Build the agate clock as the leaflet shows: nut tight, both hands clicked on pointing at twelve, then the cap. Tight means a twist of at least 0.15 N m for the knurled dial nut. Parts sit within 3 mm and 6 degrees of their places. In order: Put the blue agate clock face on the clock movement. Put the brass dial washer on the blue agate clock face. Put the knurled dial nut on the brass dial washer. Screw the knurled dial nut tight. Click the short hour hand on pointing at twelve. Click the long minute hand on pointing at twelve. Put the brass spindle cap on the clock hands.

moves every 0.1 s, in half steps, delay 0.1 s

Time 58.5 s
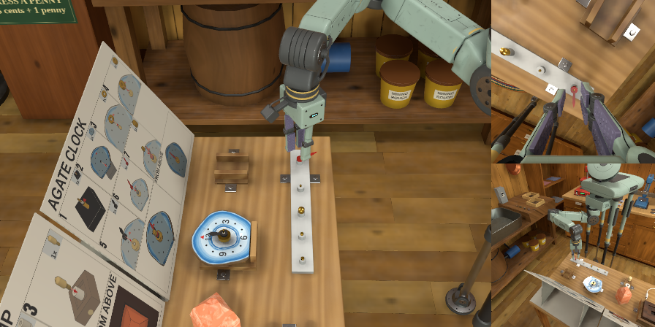C547 R517712456500600500454500589027e563664533

hold
R500512502
R500522502500502500500
R500524500
R500520500
R500514500
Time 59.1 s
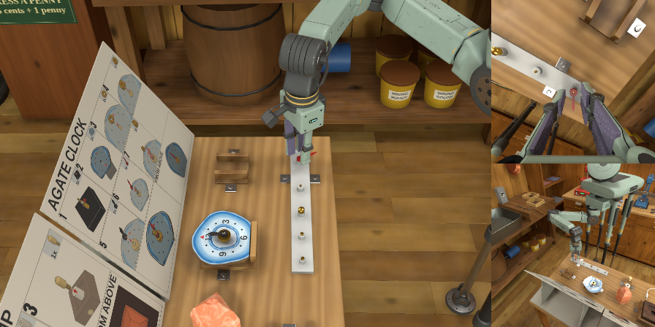C547 R517716457500600500455500589027e564665534

R500508500
hold
hold
R500500500500500500481
hold
hold
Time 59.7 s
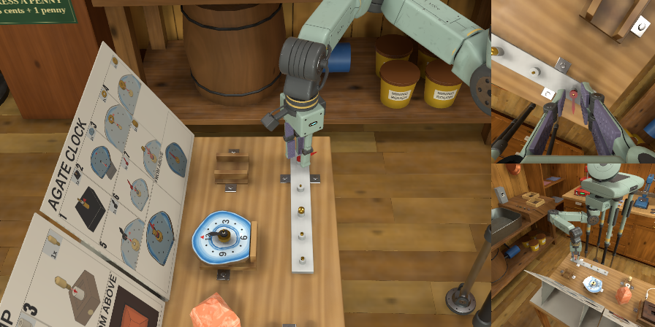C547 R517717457500600500455500589026e564666534

hold
hold
hold
hold
hold
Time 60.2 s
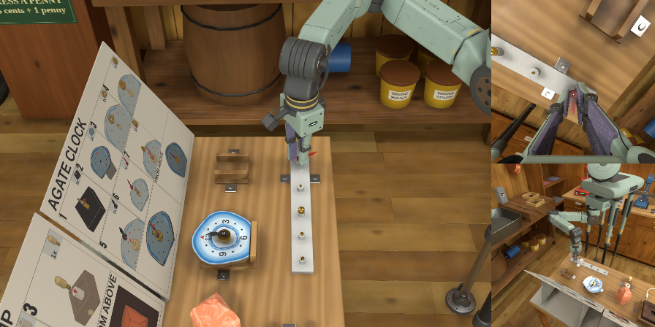C547 R517717457500600500455500589012e564666534

hold
hold
R500492500
R498480498500498500500
R491464489500480500500
R481454479502456500500
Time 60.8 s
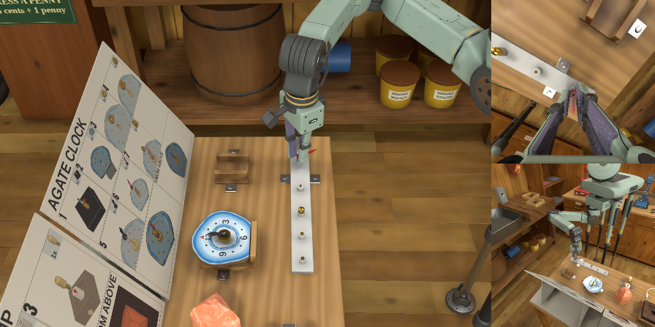C547 R517714456500600500452500588012e563665534

R469454460502432500500e463468461
R456454443500412500500e452464446
R445466428500402500500e439484433
R436480417498398502500e430500419
R434494413500400502500e440486415
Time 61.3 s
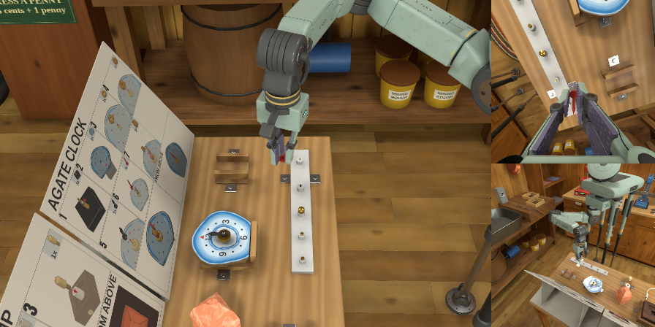C547 R506703442501600500406500533011e552659521

R434498411500400502500e444486410
R434498411498400502500e446502408
R434502415498402502500
R436506419498400502500
R441508426500398502500
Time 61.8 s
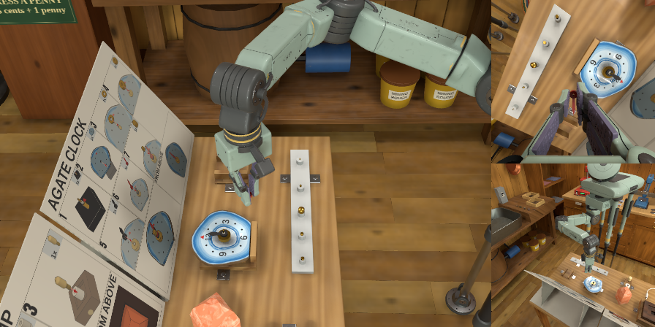C547 R488703418501600500417501444011e536658496

R454508441500400504500
R465508457498406504500
R476508472498422502500
R487508483500442502500
R495504492500468502500
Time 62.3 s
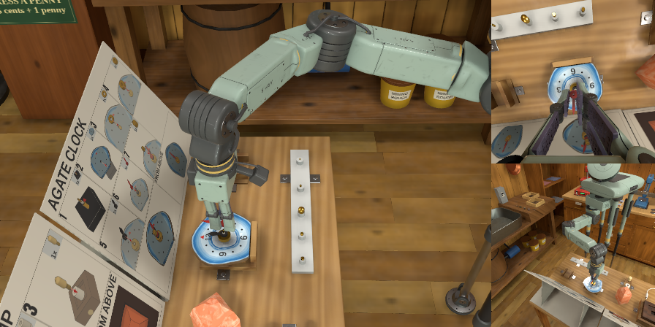C547 R478704406501600500485500401012e530662478

hold
hold
R500500502500500500500
hold
R500502500
R500508500500502500500
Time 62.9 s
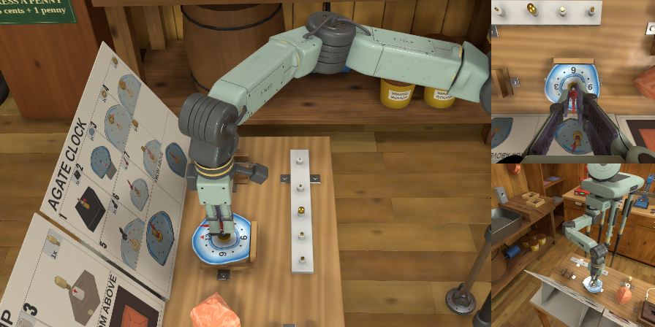C547 R478705405500600500494500400012e530662477

R500514500
R500514502
R500510502
R500506500
R500508500
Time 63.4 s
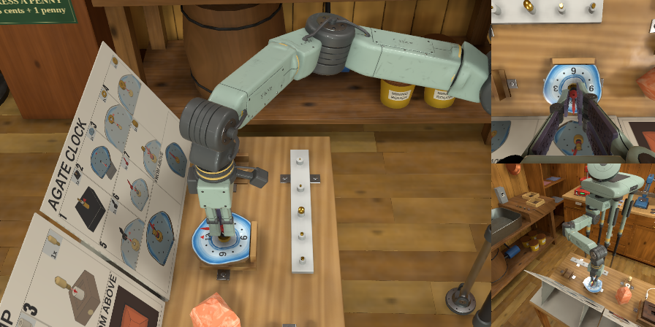C547 R478707405500600500493500400012e530663477

hold
R500504500
hold
hold
R500508500
R500514500
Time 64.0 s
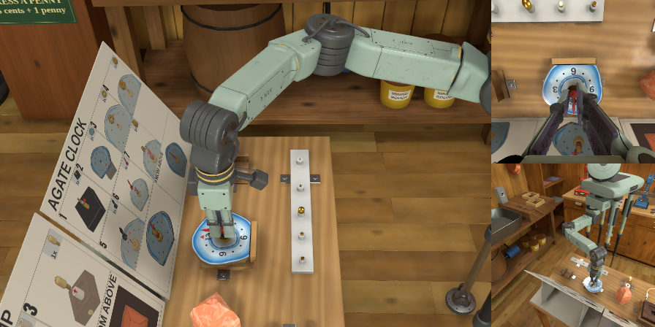C547 R478708405500600500493500400012e530664477

R500516500
R500520500
hold
hold
R500506500
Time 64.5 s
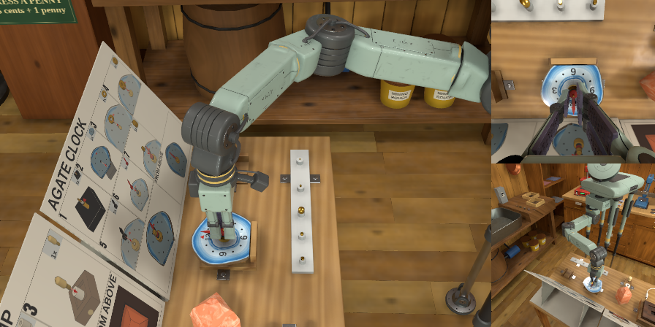C547 R478709405499600500493499400012e530665478

R500496500
R500494500
hold
hold
hold
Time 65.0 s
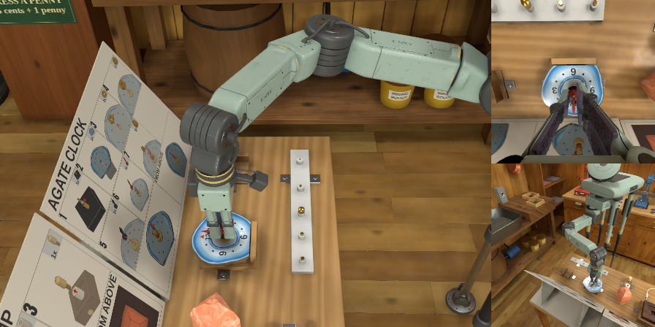C547 R478709405500600500493500400011e530664478

R500500500
R500502500500500500515
R500502500
hold
hold
hold
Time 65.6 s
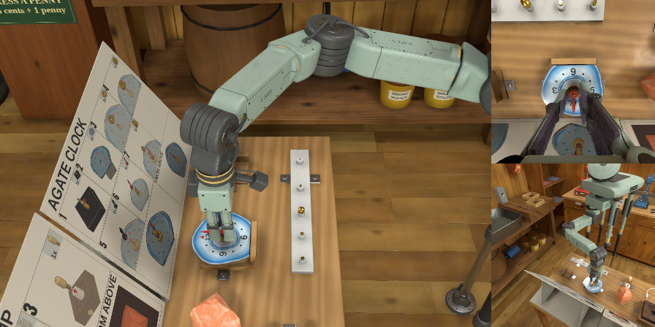C547 R478709405500600500493500400025e530664478

hold
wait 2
R502492500
R510482505
R527476512
R545476519500502500497
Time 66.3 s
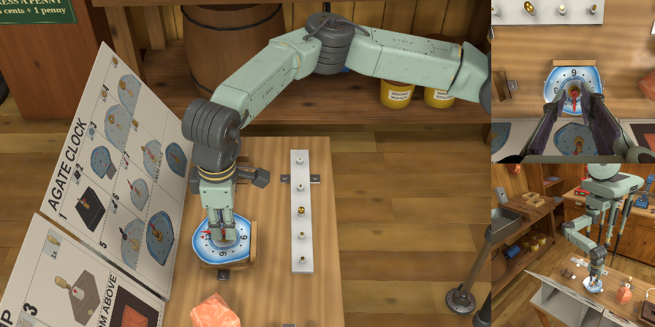C547 R479707406500600500494500400027e530663478

R564482531e522470560
R580492536e527468568
R589498540
R591504541
R585510538
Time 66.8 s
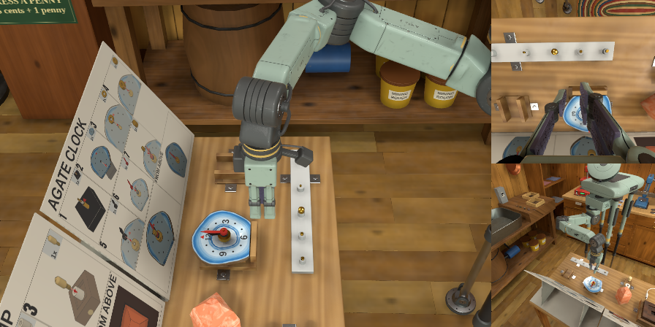C547 R499704415499600500493500400024e536658494

R576518532
R556528524
R535534517
R519528509
R510516505
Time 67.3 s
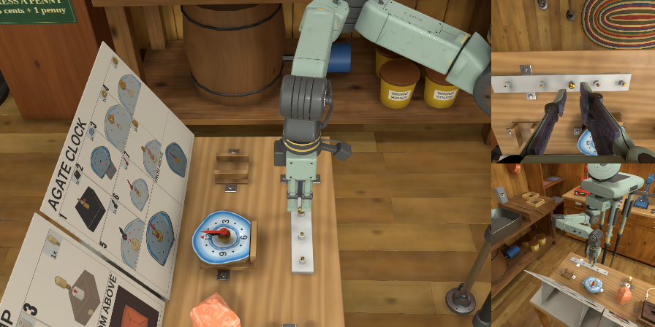C547 R514710421499600500493500400024e541660507

R504508502
hold
hold
hold
R500510500
R500520500
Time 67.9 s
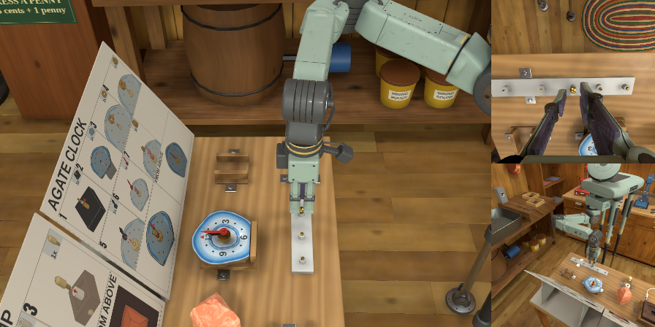C547 R515712422500600500493500400024e542661508

R500522500
R500518500
R500514500
R500508502
R500504502
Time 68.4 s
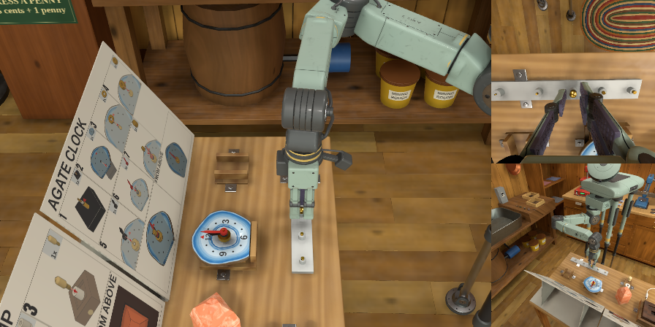C547 R515717422500600500493500400024e541663508

hold
hold
R500500500500500500483
hold
hold
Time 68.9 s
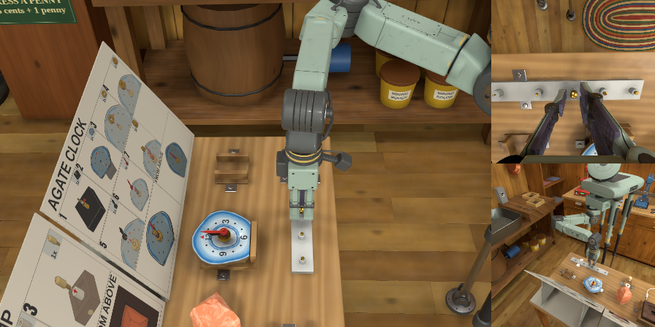C547 R515717422500600500493500400022e541664508

hold
hold
hold
hold
hold
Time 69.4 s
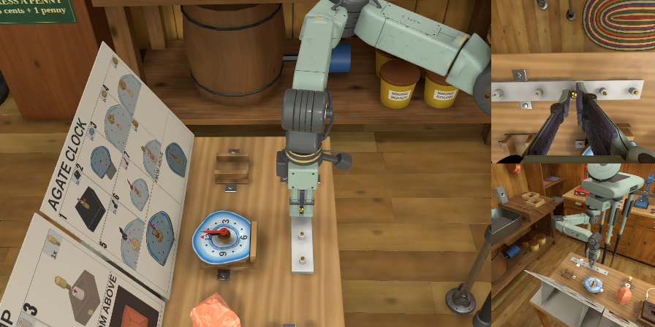C547 R515717422500600500493500400010e541664508

hold
hold
R500490500
R500478498
R492462495
R481452491
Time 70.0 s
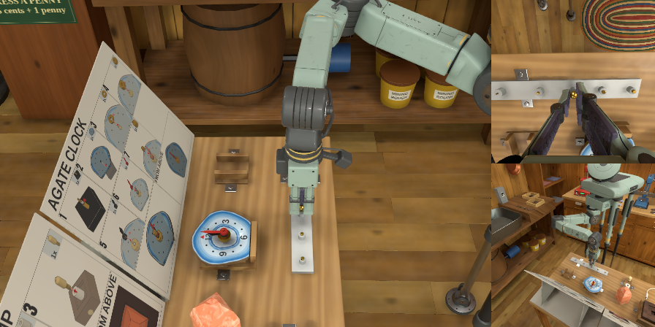C547 R515715422500600500493500400010e541662508

R457448481
R436452471
R417468462
R403486457
R405498457
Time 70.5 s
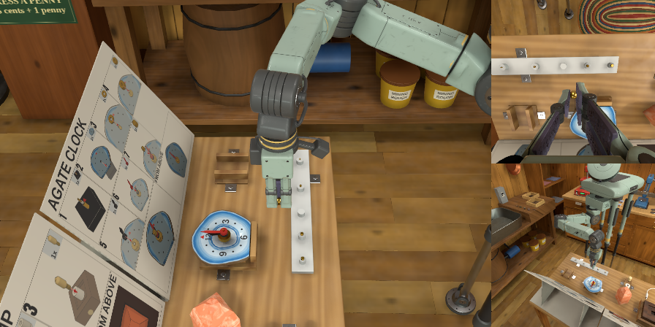C547 R502703416501600500493500400010e537657497

R415504462
R430506469
R444510476
R465510485
R479508490
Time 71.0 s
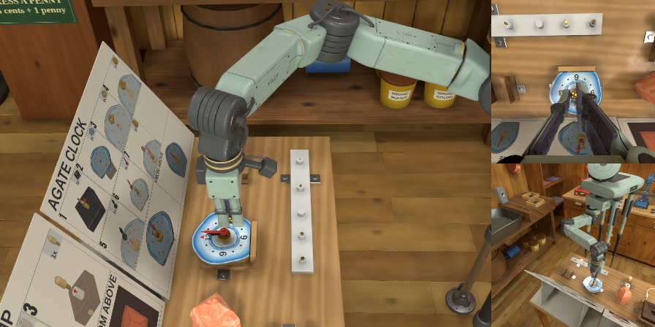C547 R481703406501600500493500400010e531658479

hold
R498502500
hold
hold
R500508500
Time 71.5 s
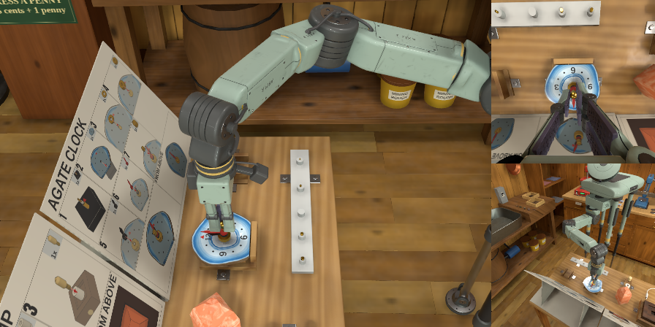C547 R478704405500600500493500400010e531659477

R500516500
R500514502
R500508502
R500506500
R500508500
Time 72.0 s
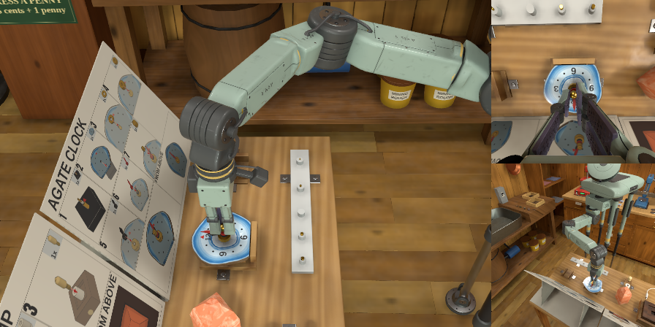C547 R478707405500600500493500400010e531660478

hold
hold
R500502500
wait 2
R500508500
R500512500
R500516500
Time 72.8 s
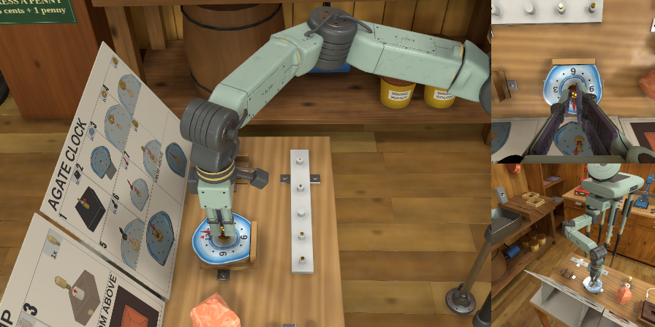C547 R478708405500600500493500400010e531661478

R500518500
R500518500
hold
R500506500
R500496500
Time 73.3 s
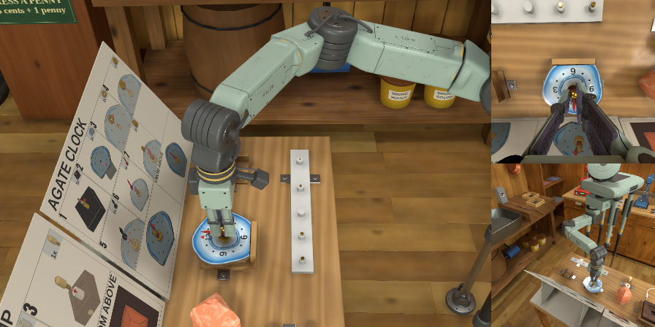C547 R478708405499600499493499400010e531661478

R500494500
hold
hold
hold
R500500500
R500502500500500500514
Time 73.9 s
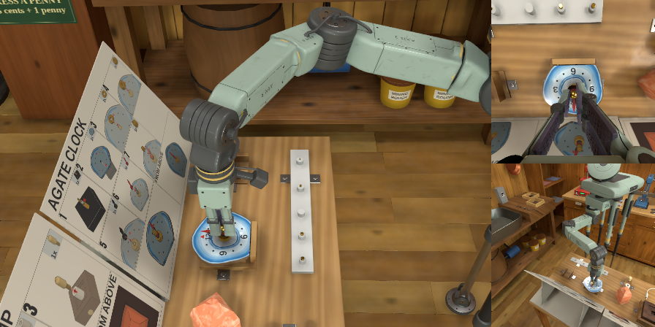C547 R478707405500600500493500400010e531660478

hold
R500500500
hold
hold
hold
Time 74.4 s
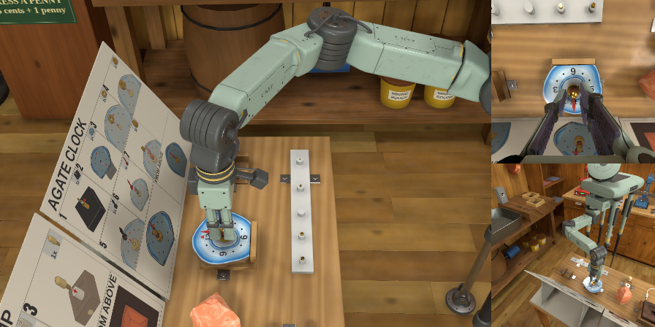C547 R478708405500600500493500400024e531661478

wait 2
R500486500
R502470500500500500540
R512450503500498500540
R524440508500500500540
R535442513500500500540
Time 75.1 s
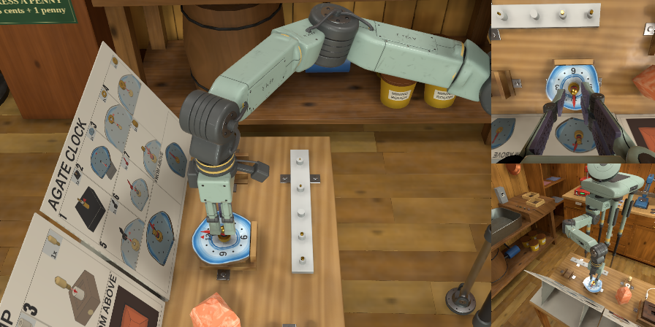C547 R479702406500600500493500400030e531658478

R545452513
R539464511
R527478508
R512492505
hold
